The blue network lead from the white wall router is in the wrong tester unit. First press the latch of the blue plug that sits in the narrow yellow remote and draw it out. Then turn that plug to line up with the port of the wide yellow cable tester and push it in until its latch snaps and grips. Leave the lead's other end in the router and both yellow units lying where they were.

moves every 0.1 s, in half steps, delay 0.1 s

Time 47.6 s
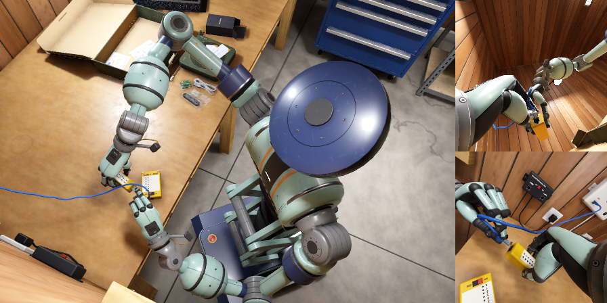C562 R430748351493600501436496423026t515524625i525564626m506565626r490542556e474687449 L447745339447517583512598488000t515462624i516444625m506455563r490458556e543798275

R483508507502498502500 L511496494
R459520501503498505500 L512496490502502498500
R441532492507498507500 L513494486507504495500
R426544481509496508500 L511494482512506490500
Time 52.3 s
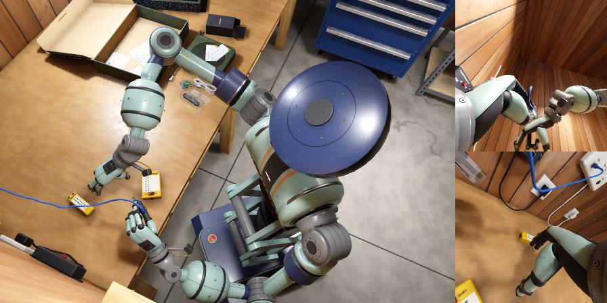C562 R421767355488599509413494451089t515495624i524600625m507599625r490540566e466696441 L448744329465500594542589516000t516462624i516444625m507455563r490457555e546799275

R588498545491534492500e511500520
R584498543491534492500e509502518
R575498537491530494500e507502517
R565500533493524495500
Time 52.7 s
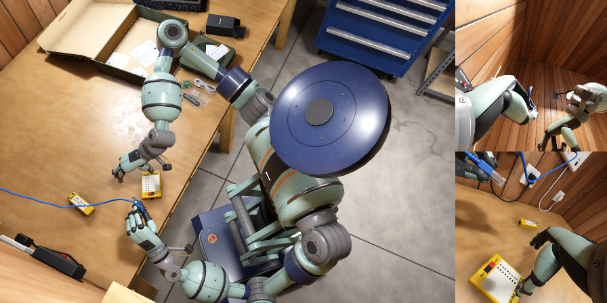C562 R438767364494600503404495473089t515495624i524599625m507599625r490540566e470696450 L448744329465500594542589516000t516462624i516444625m507455563r490457555e546799275

R547500524495518495500
R530498515497512495500
R515498507
hold
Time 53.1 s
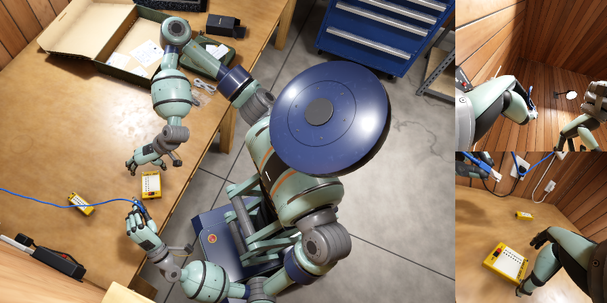C562 R447767368497600499401497485089t515495624i524599625m507599625r490540566e472697453 L448744329465500594542589516000t516462624i516444625m507455563r490457555e546799275

R504500501
hold
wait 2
R502506498
R505516495
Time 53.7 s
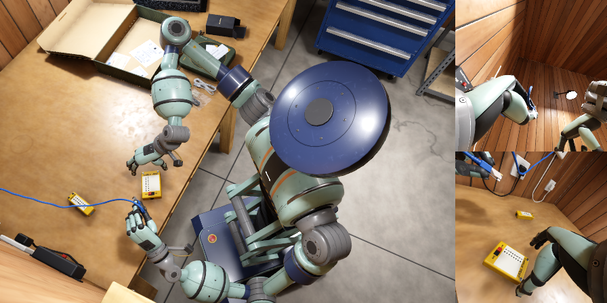C562 R447767368497600500401497485089t515495624i524599625m507599625r490540566e472696453 L448744329465500594542589516000t516462624i516444625m507455563r490457555e546799275

R506528491
R506538491
R505540493
R505536495t500502500i500498500m500498500
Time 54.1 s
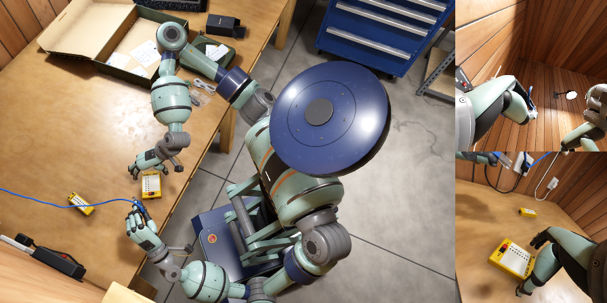C562 R448774366498600500401498485089t515495624i524599625m507599625r490540566e469699450 L448744329465500594542589516000t516462624i516444625m507455563r490457555e546799275

R505530497t500505500i500494500m500495500
R504524499t500505500m500495500
R504514499t500505500i500495500m500495500
R504506501t500505500i500495500m500495500
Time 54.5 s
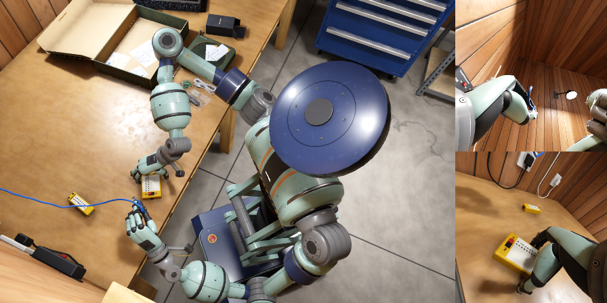C562 R448780366498600500401498485079t515499624i524594625m506594625r490540566e467702448 L448744329465500594542589516000t516462624i516444625m507455563r490457555e546799275

R502502500t500505500i500495500m500495500
Rt500505500i500495500m500495500
Rt500505500i500495500m500495500
Rt500505500i500494500m500495500
